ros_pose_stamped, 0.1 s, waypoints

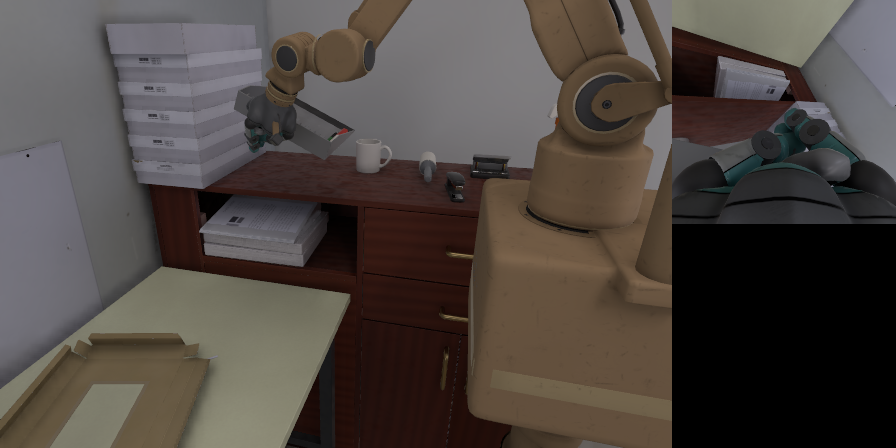R 633 -142 479, 50 -22 -84, 86 4 50, 4, tips 0 14 99, 10 6 120, -10 6 120. Camera 222 723 699, 25 -88 -40, -96 -27 0
pose: {position: {x: 0.6327, y: -0.1424, z: 0.4792}, orientation: {x: 0.686, y: 0.670, z: 0.106, w: 0.263}}
gripper: {position: 0.0043}
thumb: {thumb_x: 0.0000, thumb_y: 0.0135, thumb_z: 0.0985}
index: {index_x: 0.0105, index_y: 0.0060, index_z: 0.1203}
middle: {middle_x: -0.0104, middle_y: 0.0060, middle_z: 0.1201}

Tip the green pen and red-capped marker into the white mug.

pose: {position: {x: 0.6310, y: -0.2429, z: 0.4839}, orientation: {x: 0.683, y: 0.661, z: 0.119, w: 0.287}}
gripper: {position: 0.0000}
thumb: {thumb_x: 0.0000, thumb_y: 0.0211, thumb_z: 0.0879}
index: {index_x: 0.0035, index_y: 0.0027, index_z: 0.1158}
middle: {middle_x: -0.0034, middle_y: 0.0023, middle_z: 0.1155}
